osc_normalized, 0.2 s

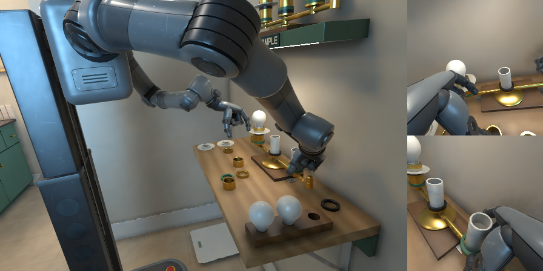R 578 -236 54, -18 36 -91, 94 34 -5, 26, tips 19 17 108, 27 75 109, 6 44 65, -13 42 58. L 484 -12 142, 10 -28 -95, -96 -27 -2, 47, tips 17 -3 123, 27 -90 125, 6 -44 75, -13 -40 66. Base. Camera 124 -769 421, 27 91 -33, 95 -31 -9

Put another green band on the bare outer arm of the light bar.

[0.000, 0.000, 0.000, 0.000, 0.000, 0.000, 0.78, 0.000, 0.000, 0.000, 0.000, 0.000, 0.000, 0.000, 0.000, 0.000, 0.000, 0.000, 0.000, -0.114, 0.257, -0.073, 0.071, -0.007, -0.157, 0.03, 0.000, 0.000, 0.000, 0.000, 0.000, 0.000, 0.000, 0.000, 0.000, 0.000, 0.000, 0.000, 0.000, 0.000, 0.000]
